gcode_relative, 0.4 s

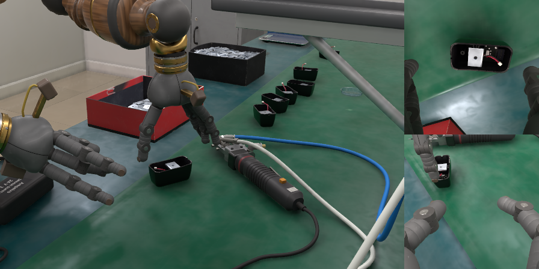R 673 -128 116, 45 78 -44, 87 -50 0, 55, tips 0 -37 145, 23 103 129, 0 36 146, -23 102 129. L 697 57 79, 3 5 -100, -48 -87 -6, 117, tips 0 68 147, 23 -77 145, 0 -66 148, -23 -76 148. Camera 1151 -625 447, -46 80 -39, 86 51 3

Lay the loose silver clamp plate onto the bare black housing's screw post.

T1 G91 G1 X0.0 Y0.0 Z0.0 A0.0 B0.0 C0.0 S55.9
T2 G91 G1 X-1.0 Y0.3 Z0.5 A0.0 B0.0 C1.0 S122.2
T2 M100 (thumb) 0.0 -5.3 -0.9
T2 M100 (index) 0.0 8.6 -0.2
T2 M100 (middle) 0.0 5.3 -1.0
T2 M100 (ring) 0.0 12.5 1.2
